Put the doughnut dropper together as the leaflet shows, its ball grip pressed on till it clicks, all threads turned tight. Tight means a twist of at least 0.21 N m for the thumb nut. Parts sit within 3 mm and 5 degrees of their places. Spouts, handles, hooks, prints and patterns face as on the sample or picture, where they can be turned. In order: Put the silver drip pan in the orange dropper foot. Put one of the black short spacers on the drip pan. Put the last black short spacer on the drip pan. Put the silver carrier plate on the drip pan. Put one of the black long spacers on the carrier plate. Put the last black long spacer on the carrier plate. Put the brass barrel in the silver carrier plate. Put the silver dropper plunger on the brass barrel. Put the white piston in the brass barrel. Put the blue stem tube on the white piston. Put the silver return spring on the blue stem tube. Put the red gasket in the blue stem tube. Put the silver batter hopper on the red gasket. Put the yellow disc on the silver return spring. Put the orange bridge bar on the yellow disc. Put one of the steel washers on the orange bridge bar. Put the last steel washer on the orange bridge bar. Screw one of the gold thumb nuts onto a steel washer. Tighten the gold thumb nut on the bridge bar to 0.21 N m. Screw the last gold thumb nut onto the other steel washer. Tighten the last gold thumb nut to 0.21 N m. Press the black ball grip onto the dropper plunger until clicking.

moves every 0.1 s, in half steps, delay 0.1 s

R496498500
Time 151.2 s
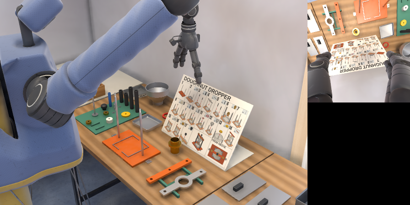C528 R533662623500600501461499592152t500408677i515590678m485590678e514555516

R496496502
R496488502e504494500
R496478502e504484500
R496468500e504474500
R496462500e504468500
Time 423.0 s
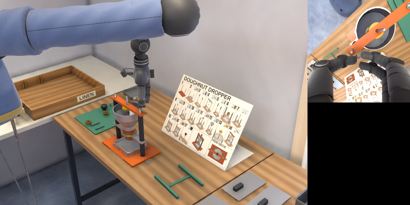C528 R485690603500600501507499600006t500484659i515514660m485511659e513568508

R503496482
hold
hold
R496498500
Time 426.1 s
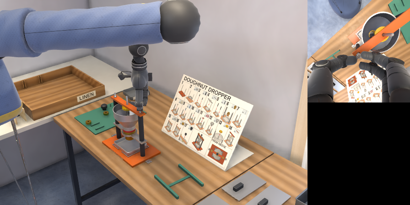C528 R482690599498600504507496600006t500484659i515514661m485511659e512570500

R498498500
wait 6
R496500500
R498502500
R498502500e500498494
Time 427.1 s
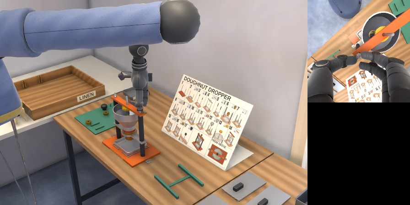C528 R482691599498600504507496600006t500484659i515514661m485511659e512570500

hold
hold
hold
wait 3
R498498502
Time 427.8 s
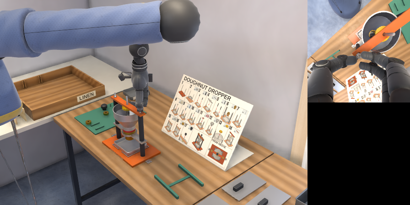C528 R482691599498600504507496600006t500484659i515514661m485511659e512569500

hold
R498498500
hold
hold
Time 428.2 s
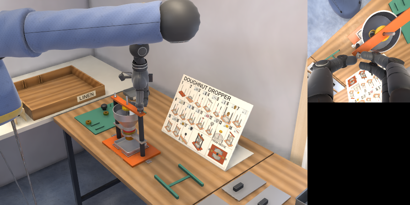C528 R483691599498600504507496600006t500484659i515514661m485511659e512569500

R496498500
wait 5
R496498500
R498500500
R498502500
R498502500
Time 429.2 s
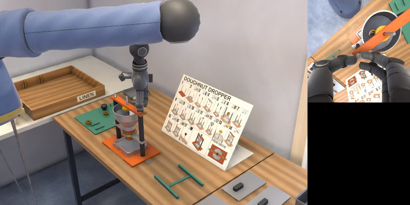C528 R483692599498600504507496600006t500484659i515514661m485511659e512569500

R498502500
hold
R498502500
R496504500
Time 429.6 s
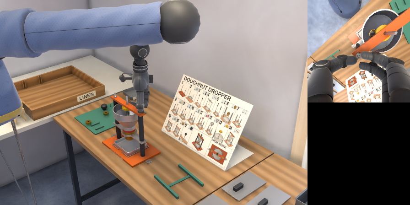C528 R483693599498600504507496600006t500484659i515514661m485511659e512570500

R496510500
R496512500
R498512500
R498508502
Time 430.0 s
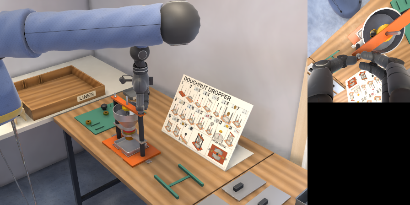C528 R483695599498600504507497600006t500484659i515514661m485511659e513571501

R496504500
R496500500
hold
hold
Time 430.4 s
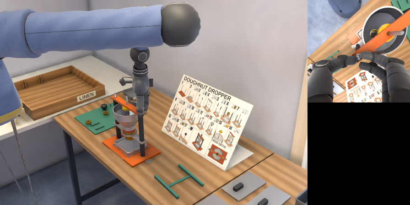C528 R483697599498600504507496600006t500484659i515514661m485511659e513572501

hold
Rt500501499i500498499
Rt500501500i500499500
Rt500498500i500502500m500502500
Rt500497500i500503500m500503500
Rt500495500i500505500m500505500
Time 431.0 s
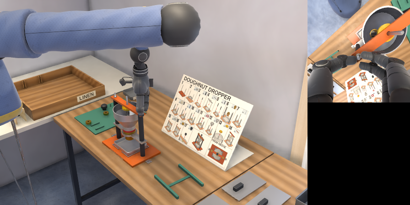C528 R483697599498600504507496600007t500484659i515514661m485512659e513572501

Rt500495500i500506500m500507501
hold
Rm500504501
hold
